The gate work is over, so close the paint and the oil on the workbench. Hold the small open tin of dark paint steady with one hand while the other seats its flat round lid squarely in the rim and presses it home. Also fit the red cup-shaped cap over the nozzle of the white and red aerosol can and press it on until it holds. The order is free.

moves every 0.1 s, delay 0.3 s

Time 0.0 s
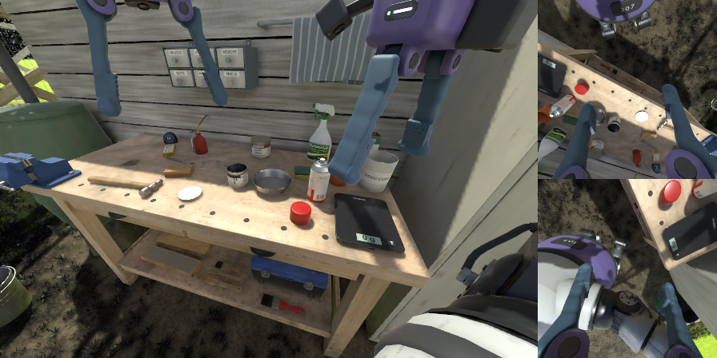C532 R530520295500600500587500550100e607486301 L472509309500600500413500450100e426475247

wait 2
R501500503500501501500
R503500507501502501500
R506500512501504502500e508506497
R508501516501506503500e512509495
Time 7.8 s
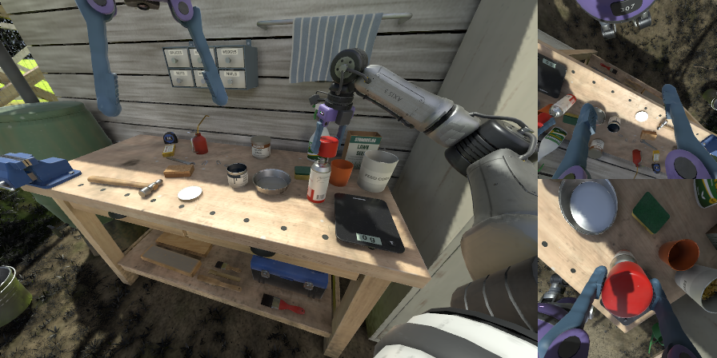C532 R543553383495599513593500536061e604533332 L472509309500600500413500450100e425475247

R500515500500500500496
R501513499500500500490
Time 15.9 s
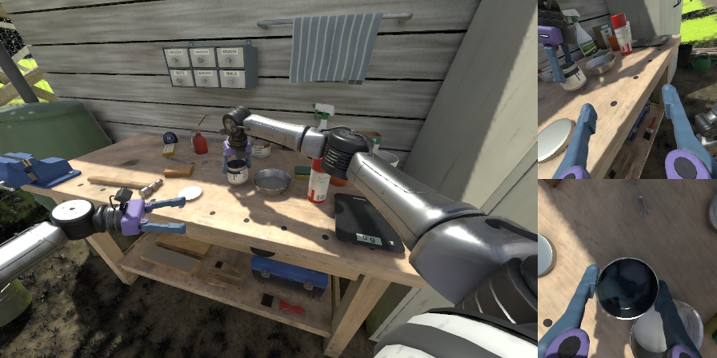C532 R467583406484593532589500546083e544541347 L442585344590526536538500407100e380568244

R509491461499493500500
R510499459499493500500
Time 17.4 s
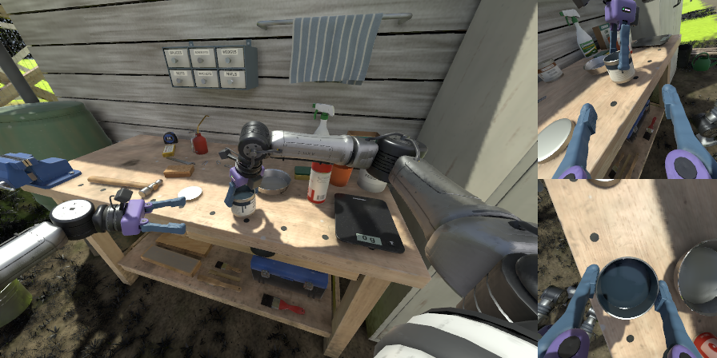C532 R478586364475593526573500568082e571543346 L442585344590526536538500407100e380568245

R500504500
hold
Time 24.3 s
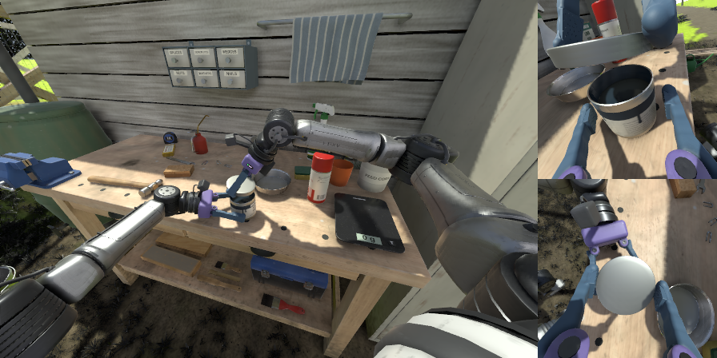C532 R477574364448583519534500594084e584543343 L481595363595525520521499402100e419570273

hold
L500500500500500500460
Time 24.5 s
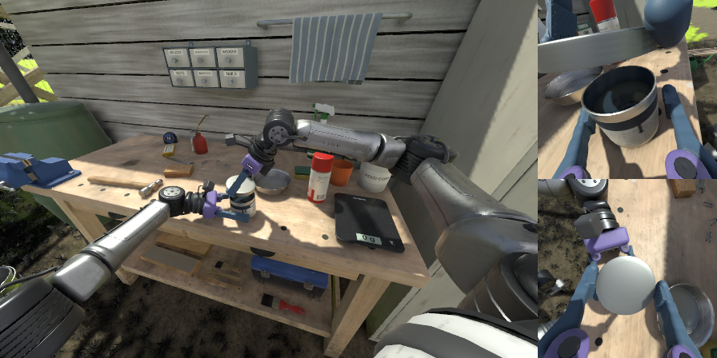C532 R477574364448583519534500594084e584543343 L482595363595525520521500402100e420570274

L500500500500500500460
L500500500500500500460
L500499500500500500460
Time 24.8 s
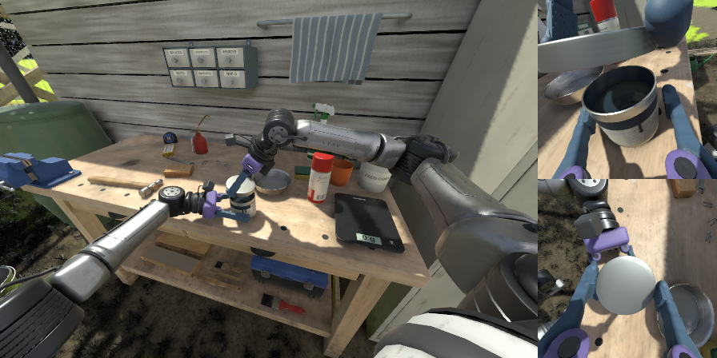C532 R477574364448583519534500594084e584543343 L482595363595525520521500402100e420570274

L500499500500500500490
L500499500500500500490
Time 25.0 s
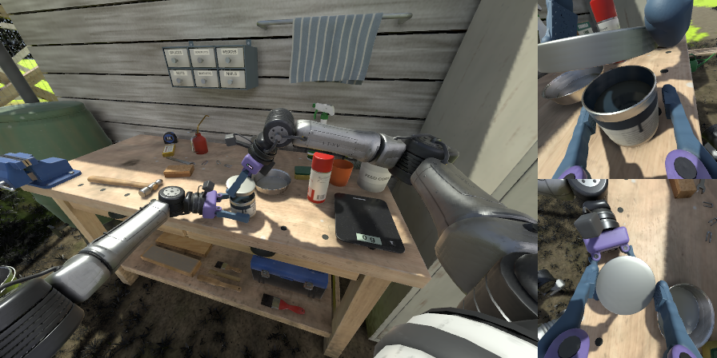C532 R477574364448583519534500594084e584543343 L482595363595525520521500402094e420570274

L500499500500500500490
hold
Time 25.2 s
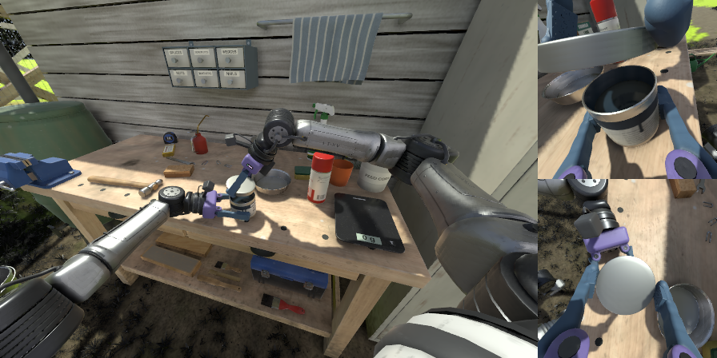C532 R477574364448583519534500594084e584543343 L482595363595525520521500402080e420570274

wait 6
R502506499
R503512497 L500499500
R503514498
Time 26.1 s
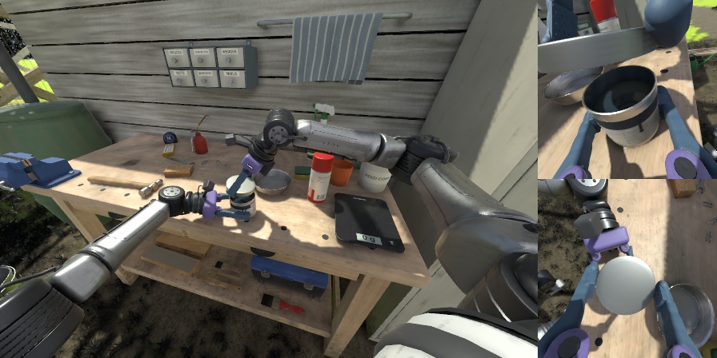C532 R477574364448583519534500594084e584543343 L482595363595525520521499402080e420570274

R502512499
R501510499
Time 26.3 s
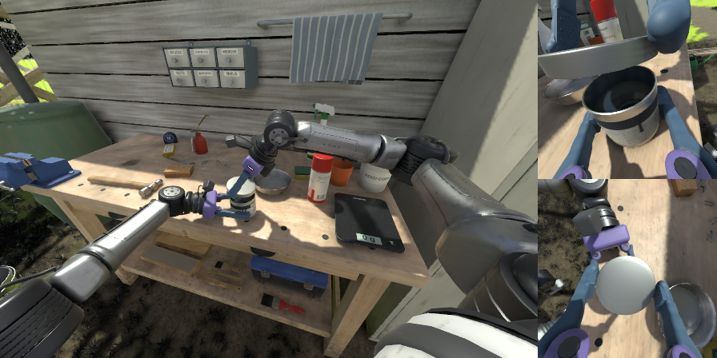C532 R478576363448583519534500594084e585544343 L482595363595525520521499402080e420570274

R500508499 L500499500
R498505501
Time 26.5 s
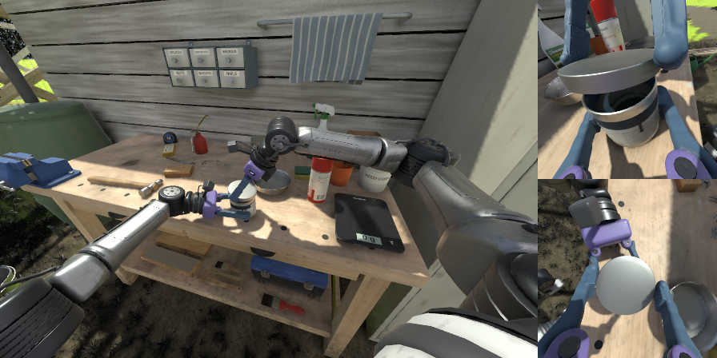C532 R478579363448583519534500594084e585545342 L482595363595525520521500402080e420570274

R495502502
R495501501
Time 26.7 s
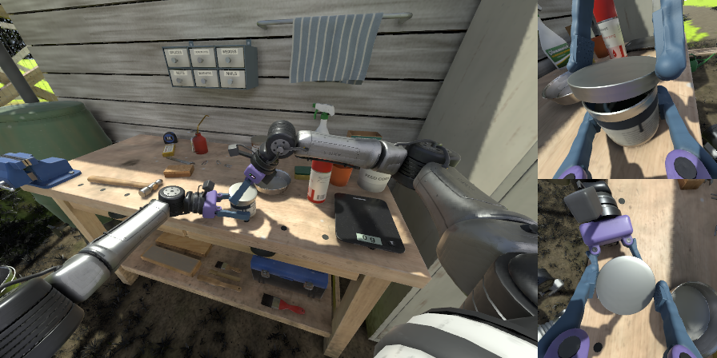C532 R478581363448583519534500594084e586546342 L482595363595525520521500402080e420570274

R497500500
R498501500499500500500
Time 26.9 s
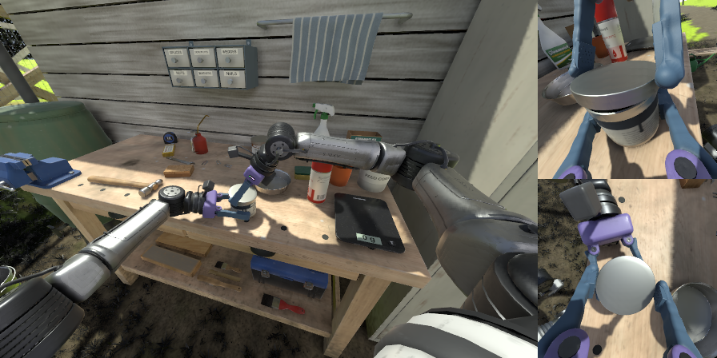C532 R477582363448584519534500594084e585546342 L482595364595525520521499402080e420570274

R498503500499500498500
R498504500498500495500
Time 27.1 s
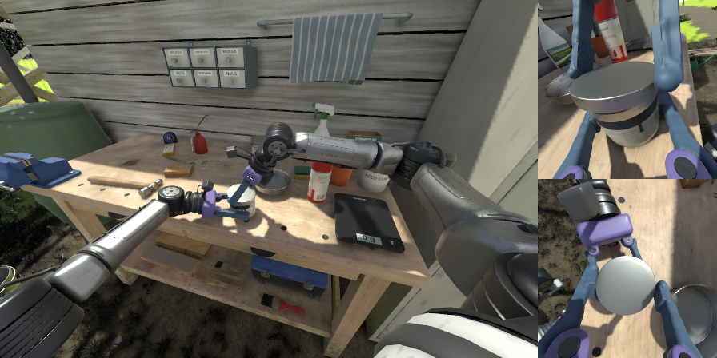C532 R477582363449584519534500594085e584546343 L482595364595525520521499402080e420570274

R498504500497500493500
R499504500496500491500
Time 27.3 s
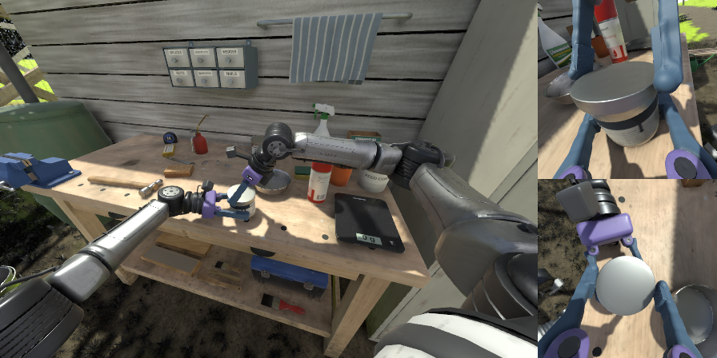C532 R477582364449584518534500594085e584546343 L482595364595525520521499402080e420570274

R500504500496500490500
R500504499498500494500
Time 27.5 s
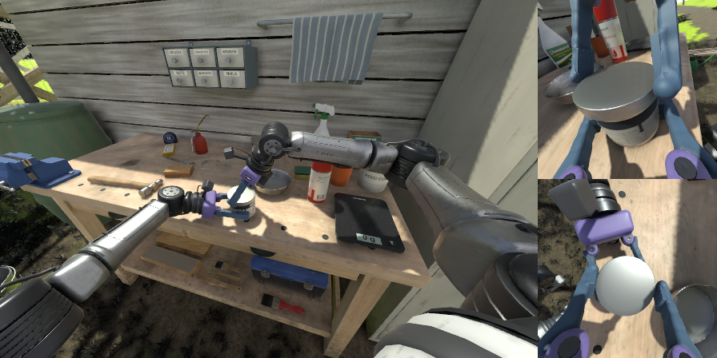C532 R477583364454587517535500594085e582546343 L482595364595525520521499402080e420570274

R501505499
R501505499
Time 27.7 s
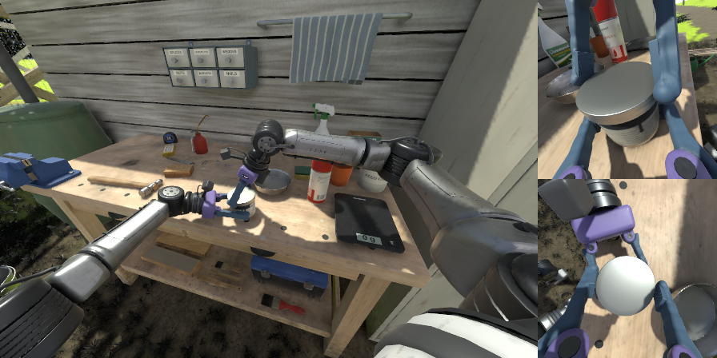C532 R477584364460591514535500594085e578545345 L482595364595525520521499402080e420570274

hold
hold
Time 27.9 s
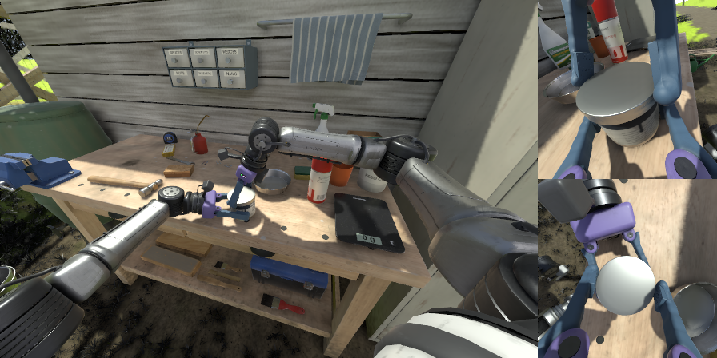C532 R477584364463592514535500594085e576544345 L482595364595525520521499402080e420570274

R501508500
R501510500
R501513500
R501515500
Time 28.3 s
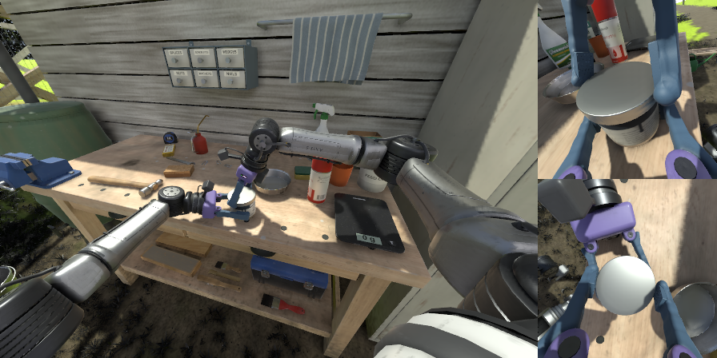C532 R477584364463592514535500594085e576544345 L482595364595525520521500402080e420570274

R500516500
R500518500
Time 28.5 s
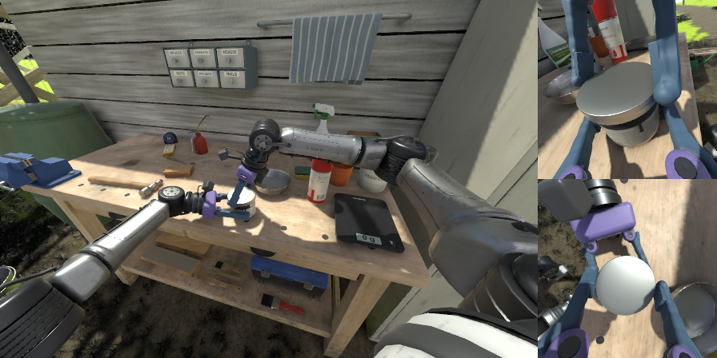C532 R477584364463592514535500594085e576545345 L482595364595525520521500402080e420570274

hold
R501516500
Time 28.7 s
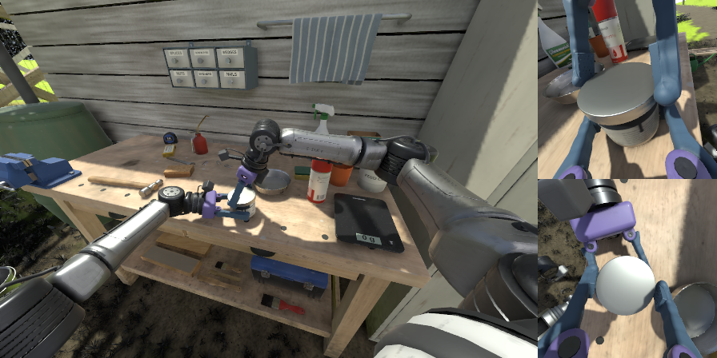C532 R477584364462591514535500594085e576545345 L482595364595525520521500402080e420570274

R501511499
R501505499
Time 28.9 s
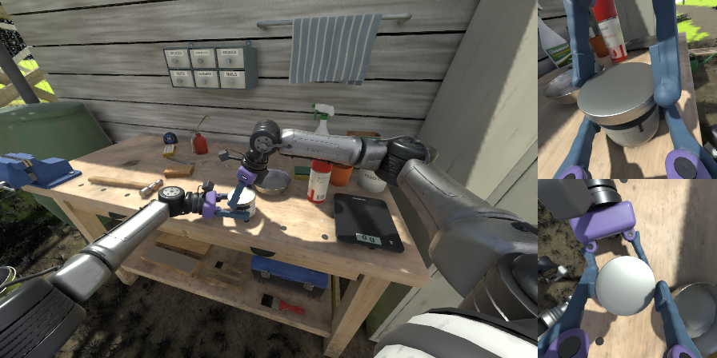C532 R477585364462591515535499594085e576545346 L482595364595525520521500402080e420570274

R501500499499499498500
R500496500
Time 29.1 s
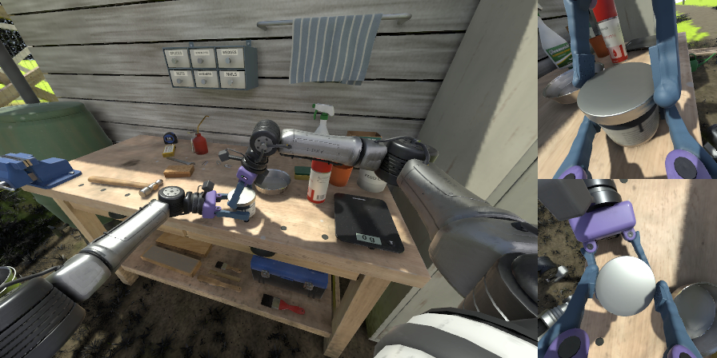C532 R477585364462591515535500594084e577545345 L482595364595525520521500402080e420570274

hold
R499496499
